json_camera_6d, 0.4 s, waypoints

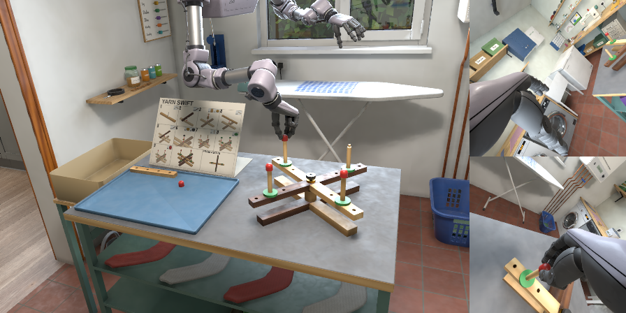R 174 -76 1334, 8 94 34, 80 -26 54, 13, tips 15 33 124, 22 60 125, 5 62 125, -12 41 57, -27 39 53. L 500 -503 1660, 41 90 14, -33 0 94, 96, tips 15 12 123, 26 -105 124, 5 -106 125, -16 -106 122, -40 -102 103. Base. Camera 691, -7 -91 -41
{"right": {"position": [0.174, -0.076, 1.334], "rotation": [-0.591, -0.232, 0.773, 0.803, -0.260, 0.536], "gripper": 0.013, "thumb": [0.015, 0.033, 0.124], "index": [0.022, 0.060, 0.125], "middle": [0.005, 0.062, 0.125], "ring": [-0.012, 0.041, 0.057], "little": [-0.027, 0.039, 0.053]}, "left": {"position": [0.500, -0.503, 1.660], "rotation": [-0.849, 0.438, -0.296, -0.329, 0.001, 0.944], "gripper": 0.096, "thumb": [0.015, 0.012, 0.123], "index": [0.026, -0.105, 0.124], "middle": [0.005, -0.106, 0.125], "ring": [-0.016, -0.106, 0.122], "little": [-0.040, -0.102, 0.103]}, "base": [0.000, 0.000, 0.000]}

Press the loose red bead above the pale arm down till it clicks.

{"right": {"position": [0.173, -0.074, 1.331], "rotation": [-0.593, -0.254, 0.764, 0.802, -0.272, 0.532], "gripper": 0.000, "thumb": [0.016, 0.046, 0.120], "index": [0.021, 0.053, 0.123], "middle": [0.005, 0.056, 0.123], "ring": [-0.012, 0.042, 0.055], "little": [-0.027, 0.040, 0.051]}, "left": {"position": [0.500, -0.503, 1.660], "rotation": [-0.849, 0.438, -0.296, -0.329, 0.001, 0.944], "gripper": 0.096, "thumb": [0.015, 0.012, 0.123], "index": [0.026, -0.105, 0.124], "middle": [0.005, -0.106, 0.125], "ring": [-0.016, -0.106, 0.122], "little": [-0.040, -0.102, 0.103]}, "base": [0.000, 0.000, 0.000]}
